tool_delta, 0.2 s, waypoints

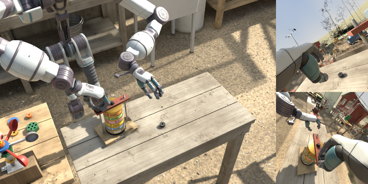R -252 1070 973, 0 100 1, 100 0 4, 21, tips 22 38 153, 34 77 154, 9 82 155. L 30 1155 1119, 45 78 -43, -56 62 55, 59, tips 22 -18 154, 33 -97 155, 9 -98 154. Base. Camera 2088, -4 71 70, 100 5 0

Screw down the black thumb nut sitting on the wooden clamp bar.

R500497502501500513485t502522493i498489497m499485495 L501500500500500500499t500501500i500500500 B500500500
